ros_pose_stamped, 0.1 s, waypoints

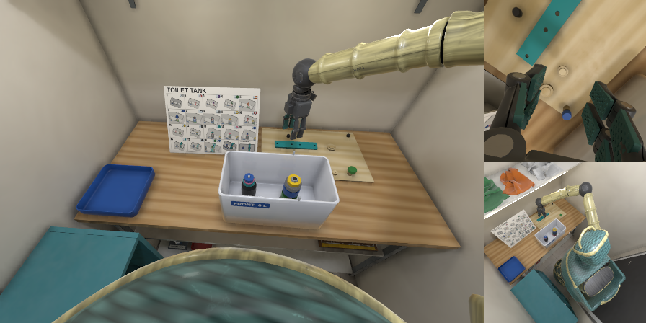R 788 -15 175, 0 0 -100, -83 -56 0, 57. Base. Camera 126 19 703, 63 17 -75, 26 -97 0
pose: {position: {x: 0.7879, y: -0.0146, z: 0.1749}, orientation: {x: 0.882, y: -0.471, z: -0.001, w: 0.001}}
gripper: {position: 0.0573}
base: {forward: 0.0000, left: 0.0000, turn_left: 0.000}

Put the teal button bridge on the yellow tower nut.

pose: {position: {x: 0.8279, y: -0.0307, z: 0.1502}, orientation: {x: 0.842, y: -0.539, z: 0.004, w: 0.001}}
base: {forward: 0.0001, left: 0.0000, turn_left: 0.000}
